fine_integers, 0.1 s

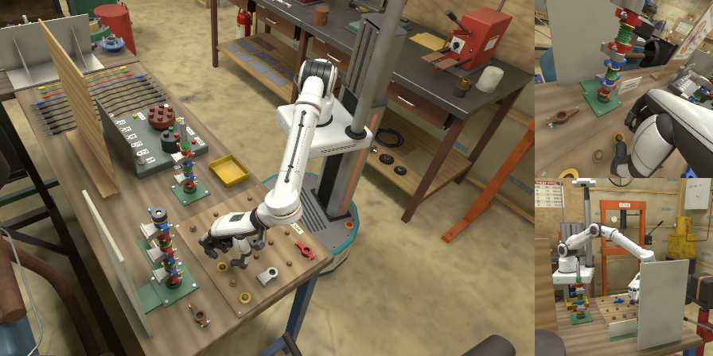R 605 543 44, 15 16 -98, 73 -68 0, 23, tips 23 35 154, 24 97 156, 9 62 106, -14 57 94, -30 56 85. Base. Camera 755 1105 983, -30 -64 -71, -93 35 8
60521,54283,4375,-27865,-12054,-3101,2304,2333,3538,15450,2377,9734,15590,870,6210,10570,-1388,5711,9417,-3005,5577,8496,0,0,0

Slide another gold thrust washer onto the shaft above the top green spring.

60848,54188,3562,-27860,-12049,-3113,2331,2336,3514,15451,2351,9741,15590,867,6215,10586,-1390,5711,9418,-2979,5579,8512,-10,6,3
